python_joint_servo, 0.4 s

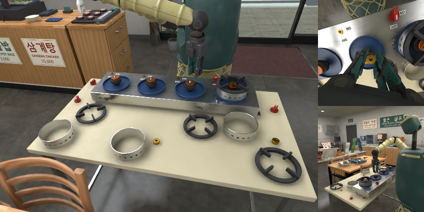R joints 122 35 70 132 -70 -73 -59, 489 -28 177, -1 0 -100, 51 86 -1, 24. Torso joints 526. Base. Camera 1365 29 665, -75 -22 -62, -23 97 -6
arm.servo_j([2.133, 0.603, 1.219, 2.308, -1.220, -1.268, -1.034])
arm.gripper.move(0.024)
torso.move(0.526)
base.move(0.000, 0.000, 0.000)

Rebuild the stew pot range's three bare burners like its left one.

arm.servo_j([2.132, 0.606, 1.215, 2.314, -1.227, -1.268, -1.044])
arm.gripper.move(0.000)
